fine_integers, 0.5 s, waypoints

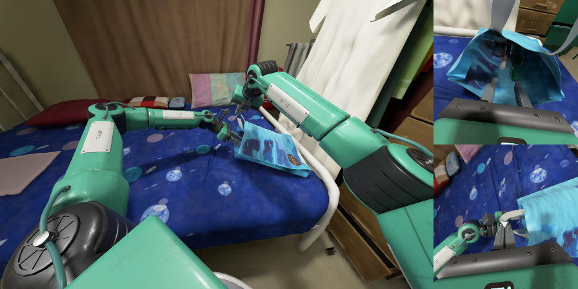R 653 341 250, 30 50 -81, 51 -81 -30, 2. L 679 333 84, 44 -72 -54, -85 -53 2, 40. Camera 124 56 508, 64 49 -59, 61 -79 0
65327,34114,25019,-25638,-6211,-5981,158,67920,33261,8371,21014,-11581,11417,3968

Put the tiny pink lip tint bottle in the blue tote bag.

65357,34121,24967,-25616,-6269,-5984,10,60625,42808,12371,21936,-12421,9935,3968
